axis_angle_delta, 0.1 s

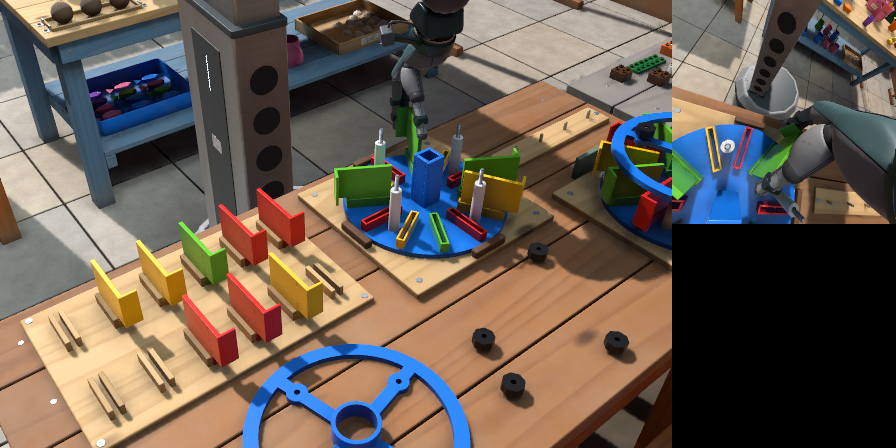R -32 -503 79, -17 -36 -92, 28 88 -39, 87, tips 15 -4 125, 21 99 126, 4 98 126. Base. Camera -656 -1256 680, 42 65 -64, 84 -54 0

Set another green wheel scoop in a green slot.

position: 0.0 0.0 -0.3; rotation: 0.94 -0.33 -0.11 0.1; gripper: 7.2; thumb: 0.1 1.5 0.2; index: -0.1 -1.5 0.2; middle: 0.0 -0.4 0.0
base: 0.0 0.0 0.0
